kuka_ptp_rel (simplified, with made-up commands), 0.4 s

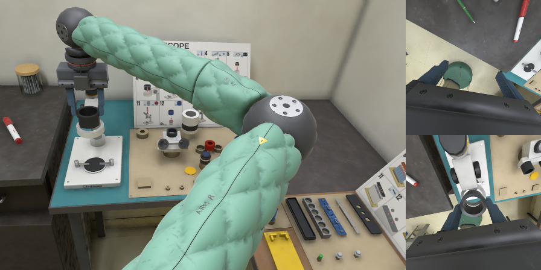R joints 100 33 -92 94 100 -94 48, 815 -83 208, -3 -1 -100, 24 -97 0, 56. L joints 90 53 -71 117 -82 107 -85, 671 238 255, 0 0 -100, 50 -87 0, 110. Torso joints 564. Camera 117 -381 680, 81 0 -59, 7 -99 10

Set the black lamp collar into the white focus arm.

R: PTP_REL {A1 -0.32, A2 -0.54, A3 -0.19, A4 -0.97, A5 0.68, A6 -0.96, A7 -0.43}
R: GRIP(46.1)
L: PTP_REL {A1 0.04, A2 -0.02, A3 0.01, A4 0.07, A5 0.02, A6 0.03, A7 0.09}
